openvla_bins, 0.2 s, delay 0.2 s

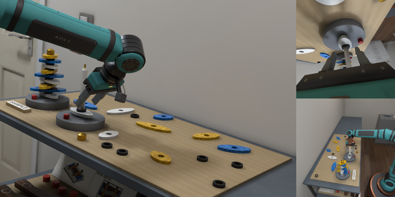R -184 9 1296, -59 59 56, -62 11 -77, 58. Base. Camera 417, 11 -97 -23

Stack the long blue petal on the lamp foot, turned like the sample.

139 126 159 128 129 128 134 128 128 128
